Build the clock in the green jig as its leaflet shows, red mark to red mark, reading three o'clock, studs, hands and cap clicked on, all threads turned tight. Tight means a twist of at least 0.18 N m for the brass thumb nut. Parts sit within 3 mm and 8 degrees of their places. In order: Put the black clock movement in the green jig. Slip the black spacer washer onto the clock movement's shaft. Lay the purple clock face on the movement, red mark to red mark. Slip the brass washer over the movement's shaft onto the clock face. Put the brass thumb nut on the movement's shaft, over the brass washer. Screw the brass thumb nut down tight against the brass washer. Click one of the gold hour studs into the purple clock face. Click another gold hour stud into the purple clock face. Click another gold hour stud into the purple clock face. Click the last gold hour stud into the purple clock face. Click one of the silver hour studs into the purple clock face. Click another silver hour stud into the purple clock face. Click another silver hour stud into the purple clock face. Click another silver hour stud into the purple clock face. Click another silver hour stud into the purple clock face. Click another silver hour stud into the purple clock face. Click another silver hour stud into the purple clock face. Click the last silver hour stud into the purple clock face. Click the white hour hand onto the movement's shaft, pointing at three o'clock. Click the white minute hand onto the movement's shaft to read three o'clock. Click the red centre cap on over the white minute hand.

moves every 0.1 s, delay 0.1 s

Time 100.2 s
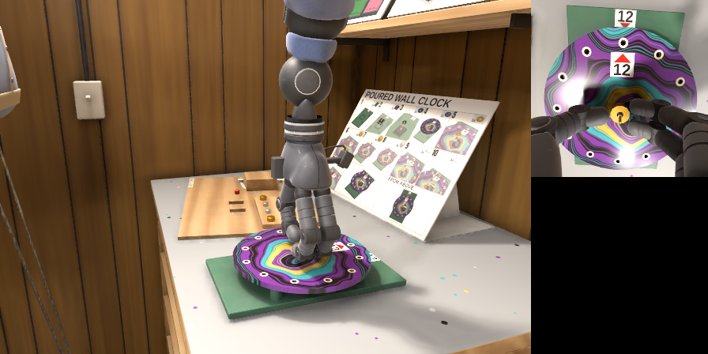C516 R518574405500600500541500409024t500476658i515522660m485522660e518429314

R499498501500456500500e500495502
R498499500500463500500e498510493
R499499500500473500500
R499499500500487500500
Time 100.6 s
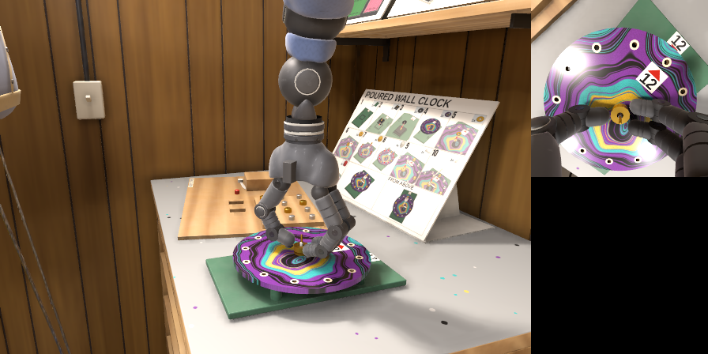C516 R518574405500600500588500453024t500476658i515522660m485522660e518428315

hold
hold
hold
hold
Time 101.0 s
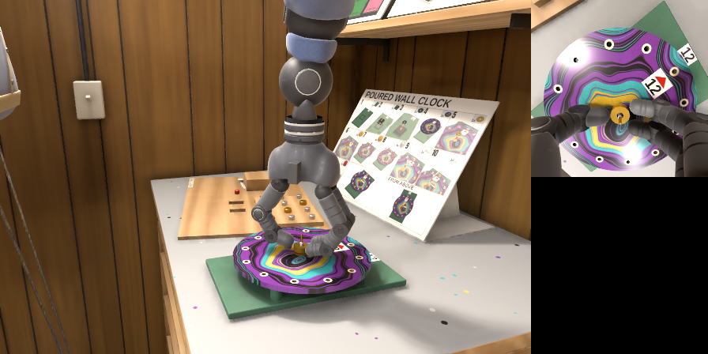C516 R518574405499600500593501463024t500476658i515522660m485522660e518429314

hold
R499499500
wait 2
Rt500503500i500499500m500498500
Rt500506500i500495500m500495500
R498499500500501500500
R498499500500502500500t500499500i500495500m500495500
